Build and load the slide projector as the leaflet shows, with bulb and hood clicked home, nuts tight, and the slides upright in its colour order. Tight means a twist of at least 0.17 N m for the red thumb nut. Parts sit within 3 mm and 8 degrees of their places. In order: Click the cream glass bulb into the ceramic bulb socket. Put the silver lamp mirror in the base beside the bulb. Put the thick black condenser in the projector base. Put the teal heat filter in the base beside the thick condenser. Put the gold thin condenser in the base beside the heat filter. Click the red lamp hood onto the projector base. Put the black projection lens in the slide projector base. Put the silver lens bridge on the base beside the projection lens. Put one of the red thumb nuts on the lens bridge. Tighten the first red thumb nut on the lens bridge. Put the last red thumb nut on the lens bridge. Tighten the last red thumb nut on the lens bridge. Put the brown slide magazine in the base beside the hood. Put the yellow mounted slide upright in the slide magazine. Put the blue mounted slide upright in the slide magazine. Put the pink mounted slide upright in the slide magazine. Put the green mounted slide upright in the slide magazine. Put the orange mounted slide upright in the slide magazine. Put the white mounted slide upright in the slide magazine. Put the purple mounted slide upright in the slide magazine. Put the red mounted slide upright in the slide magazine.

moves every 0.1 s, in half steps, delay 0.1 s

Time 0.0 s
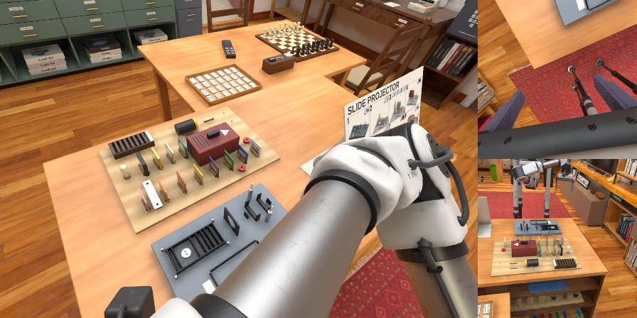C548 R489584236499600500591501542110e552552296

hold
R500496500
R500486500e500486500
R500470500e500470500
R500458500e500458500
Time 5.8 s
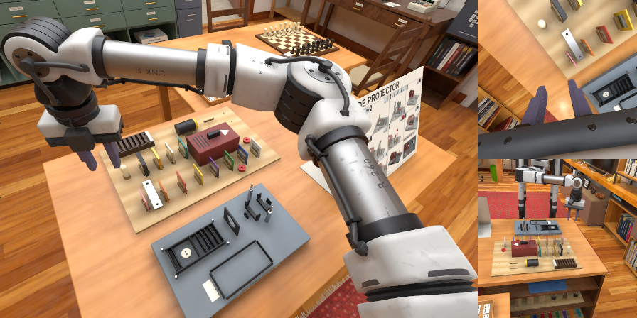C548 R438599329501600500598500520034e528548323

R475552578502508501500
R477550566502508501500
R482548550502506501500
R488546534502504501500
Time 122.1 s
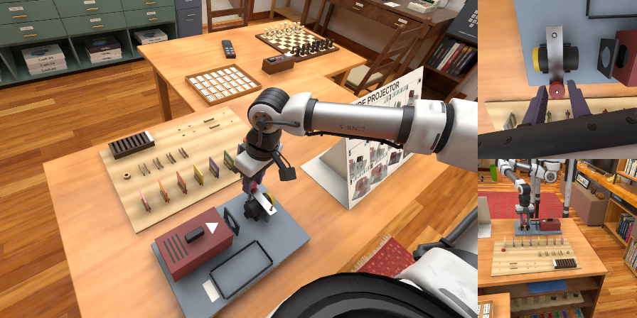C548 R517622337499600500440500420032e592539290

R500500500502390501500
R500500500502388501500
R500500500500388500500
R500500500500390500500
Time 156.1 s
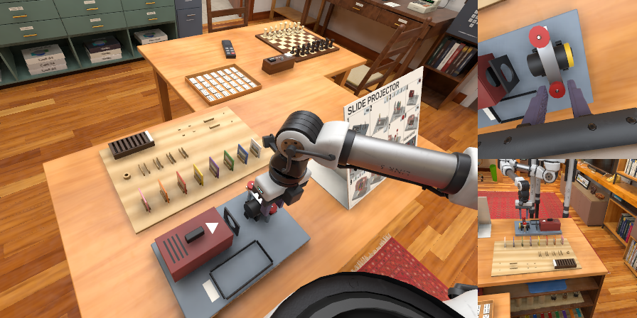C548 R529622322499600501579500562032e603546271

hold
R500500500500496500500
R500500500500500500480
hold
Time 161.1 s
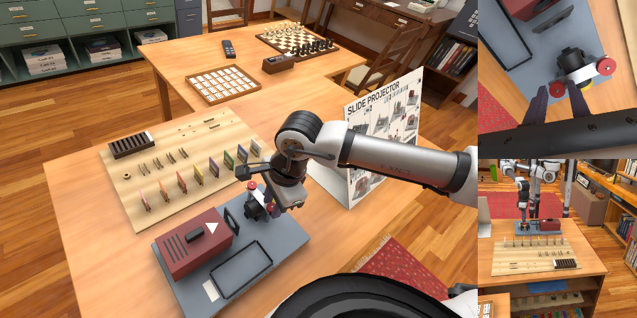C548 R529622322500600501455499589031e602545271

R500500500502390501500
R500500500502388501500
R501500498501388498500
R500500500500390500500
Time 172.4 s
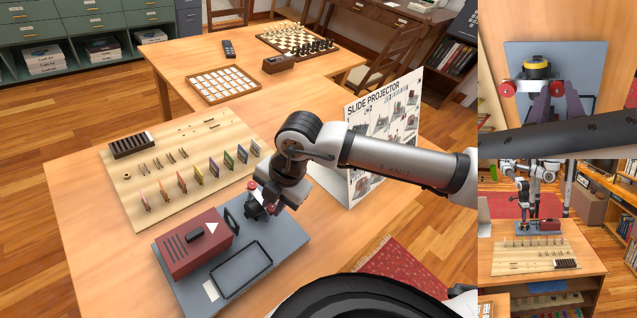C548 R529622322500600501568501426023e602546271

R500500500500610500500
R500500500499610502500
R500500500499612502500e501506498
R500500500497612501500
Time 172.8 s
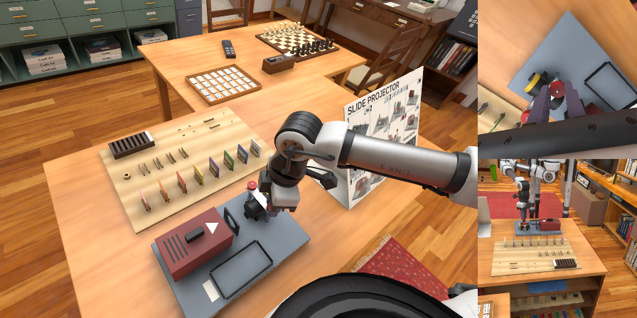C548 R529622322500600501492501400023e602546271

R500500500497610501500
R500500500500610500500
R500500500500610500500
R500500500500610500500
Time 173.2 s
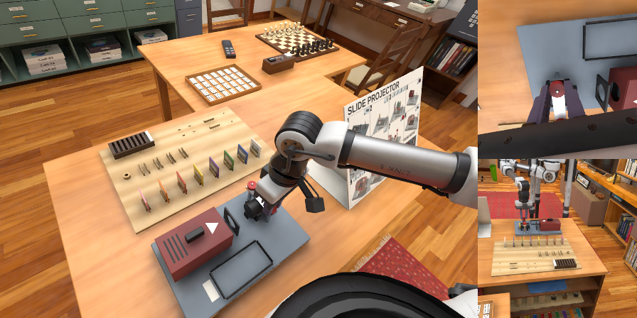C548 R529622322500600501421500439023e602546271

R500500500499610502500e502506497
R500500500499610502500
R500500500499610502500
R500500500500610500500
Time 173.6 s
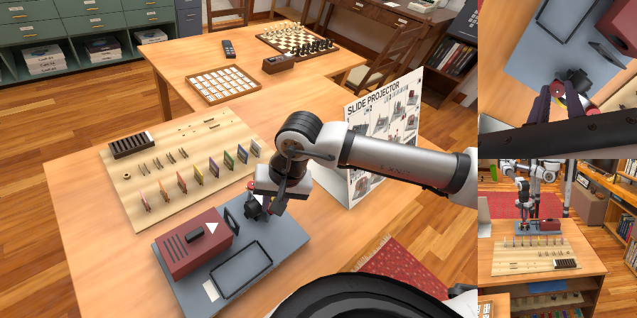C548 R529622322500600501402500517023e603546271

R500500500500612500500
R500500500500612500500
R500500500500604500500e499506502
R500500500500564500500
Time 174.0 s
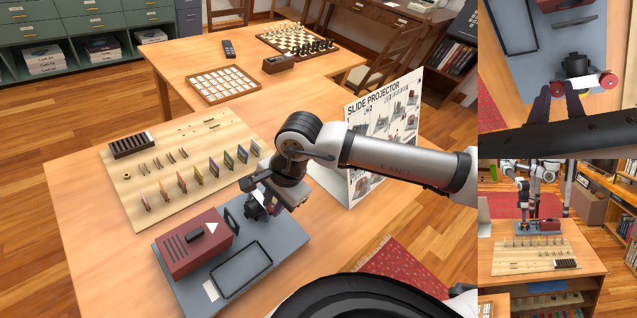C548 R529622322500600501446499584023e602545271

R500498500499524502500
hold
hold
hold
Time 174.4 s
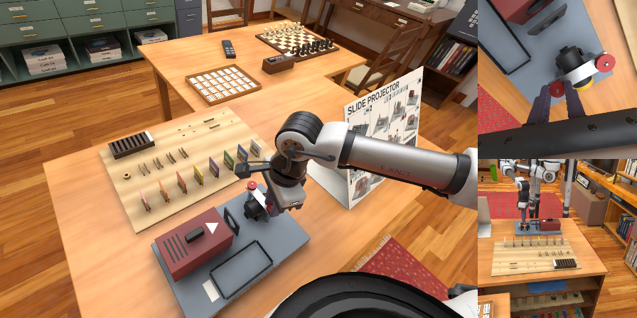C548 R529622322500600501472499596023e603546271

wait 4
R500498500500518500500
R500498500500532500500
R500498500500526500500
hold
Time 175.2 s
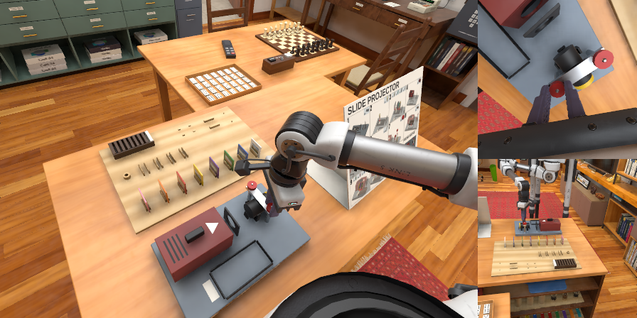C548 R529622322500600501482499598023e603546271

hold
R500498500500502500515
R500498500500502500511
hold
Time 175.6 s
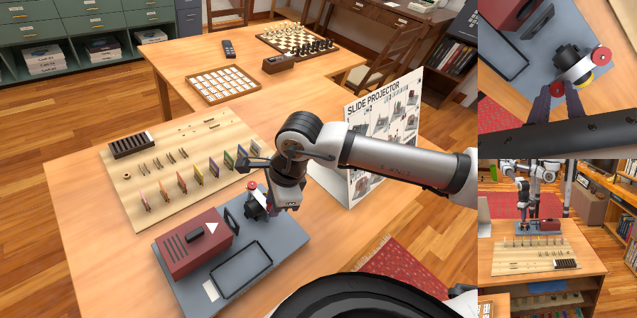C548 R529622322500600501486499599023e603546271

hold
hold
hold
hold
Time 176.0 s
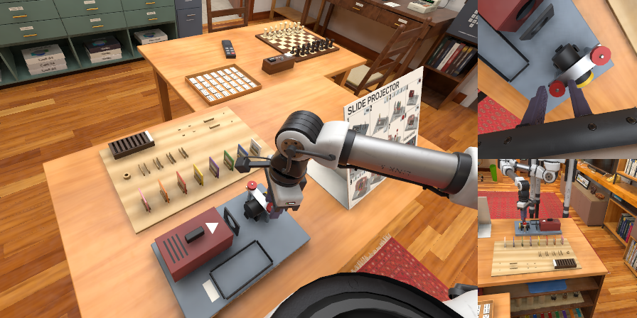C548 R529622322500600501487499599034e603546271

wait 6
R500486500
R496472502500500500540
R481466512500496500500
R461468523500494500500
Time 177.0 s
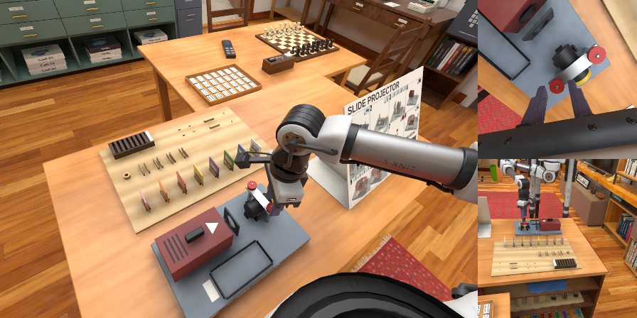C548 R528618322500600501487499599034e602544271

R438480538500492500500
R421492549500490500500
R411502552500488500500
R409508553500488500500
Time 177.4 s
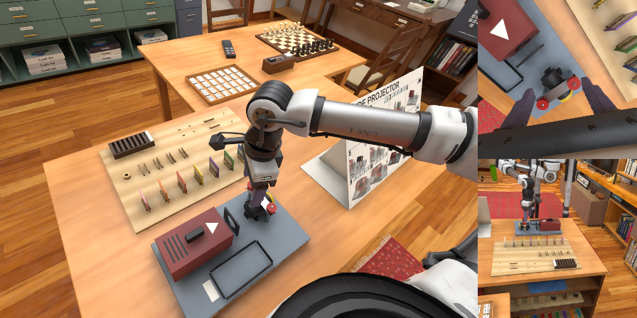C548 R513614331500600501480499598074e595542286

R409510553500488500500
R409510553500488500500
R408510555500488500500
R408510555502490501500
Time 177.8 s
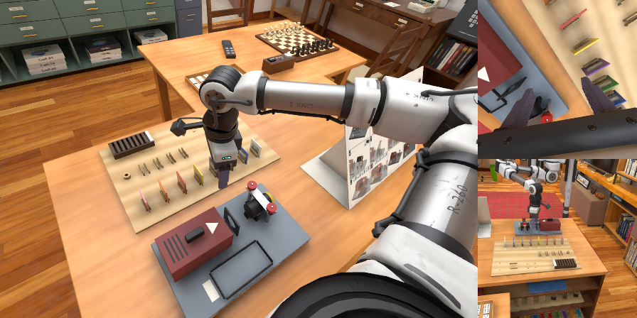C548 R493616343500600500471500596074e579544307

R410510554502490501500
R410510554502488501500e415520555
R409508556503488499500e408522550
R408508555503488499500
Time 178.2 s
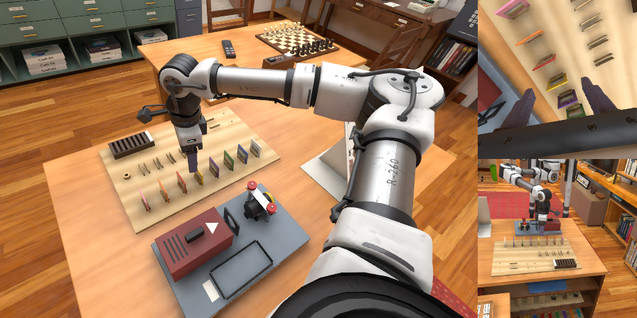C548 R473618354500600500463500593074e560547321

R408510555500488500500
R409510556502488501500
R409510556502488501500
R409510556502488501500
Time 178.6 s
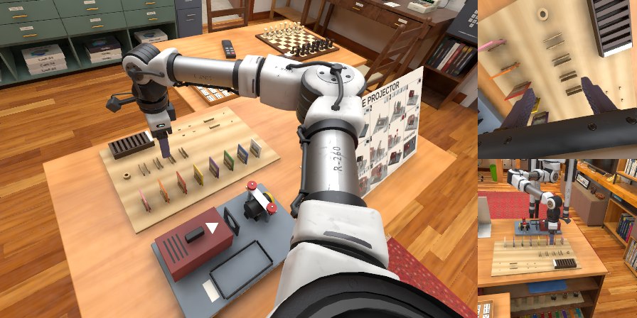C548 R453620366500600500455500589074e539551330

R412510555502490501500
R415510555502490501500
R423516548502490501500
R437522540503490499500
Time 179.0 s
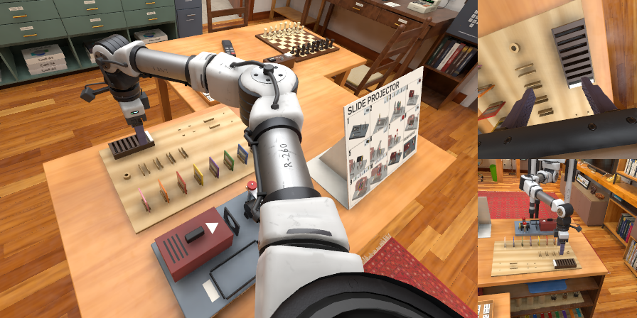C548 R433622377500600499448500585074e515555333

R458532529503492499500
R476536518502496501500
R489532510502498501500
R497526505
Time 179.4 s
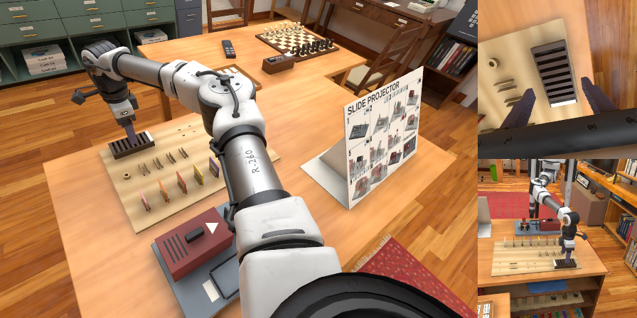C548 R425629382500600500444500583074e499560331

R501514503
hold
hold
hold
hold
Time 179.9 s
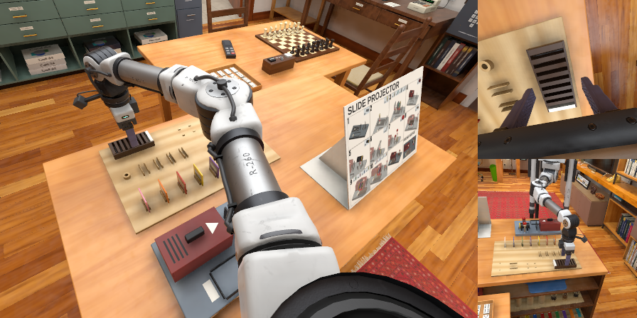C548 R425632383500600501444500583074e498562331

R500508496
R501518491499498502500
R501526494
R501528498
R498524499
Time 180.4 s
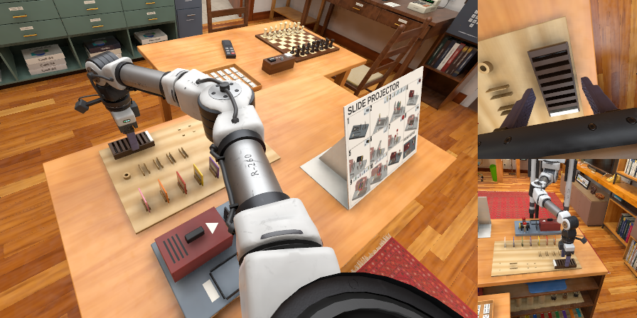C548 R425635382499600500443499582074e499563331

R498516499
R500508500
hold
hold
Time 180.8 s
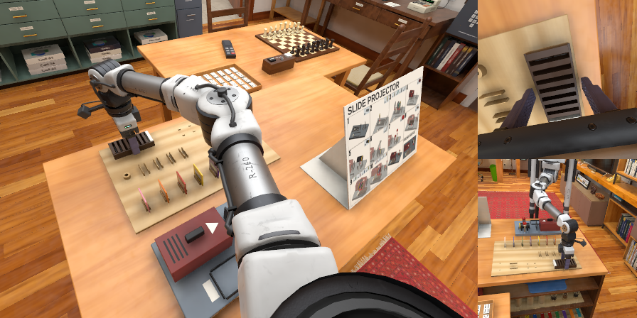C548 R425639382499600500443500582074e499565330

R500500500500500500477
hold
hold
hold
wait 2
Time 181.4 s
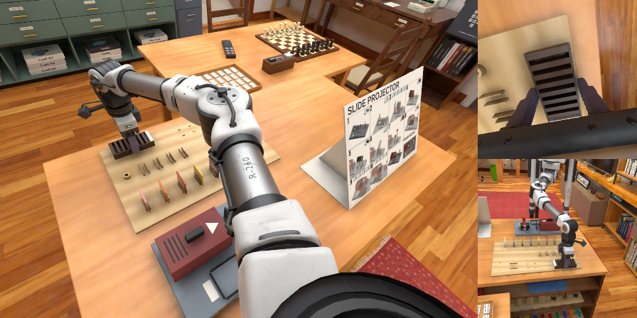C548 R425639382499600500443499582058e499565330

hold
hold
hold
R500500500500500500490
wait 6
R500488500
R500474500
R500456500
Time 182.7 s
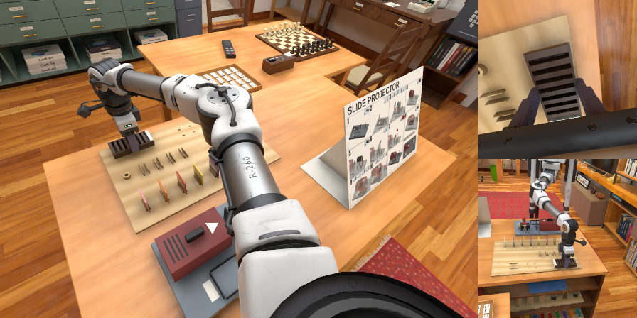C548 R425637382499600500443500582057e499565331

R500446500
R501440498
R502442497
R506448494
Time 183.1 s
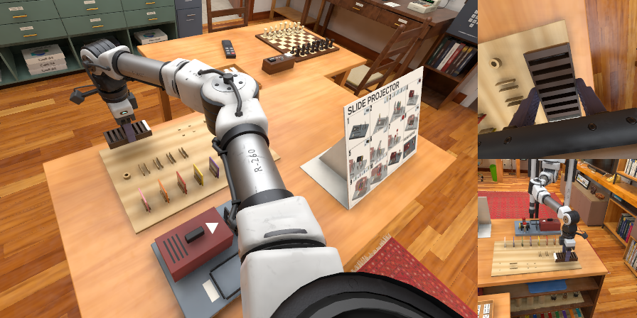C548 R425626381499600500443499582057e500559331

R508460491
R508478491500500500500
R504494493
R502500497
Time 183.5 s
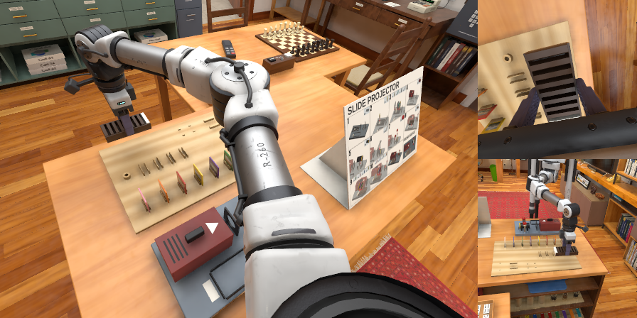C548 R426618380499600500443499582057e504555332

hold
hold
B498498500
B492492498
B484483496
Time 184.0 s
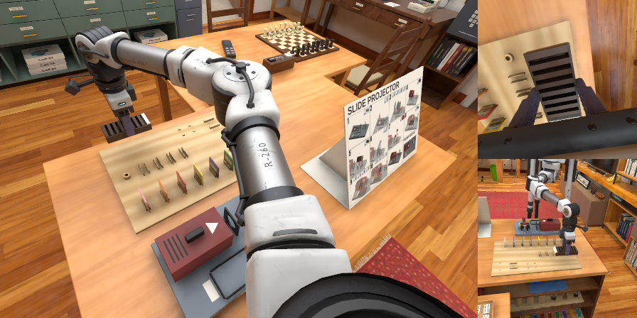C548 R427619379499600500443499582057e505554332

B476475494
B470469493
B466465492
B465464491
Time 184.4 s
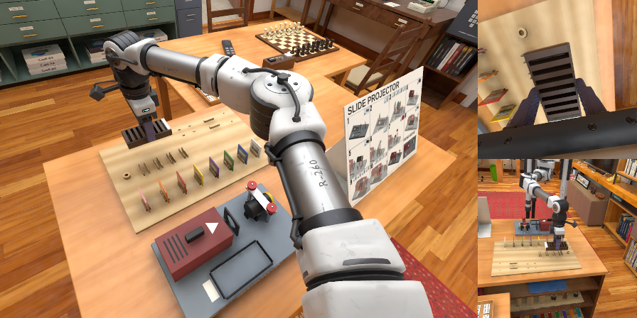C548 R445619374499600500445499583057e519554326

B466464491
B469467492
B473473494
B480480495
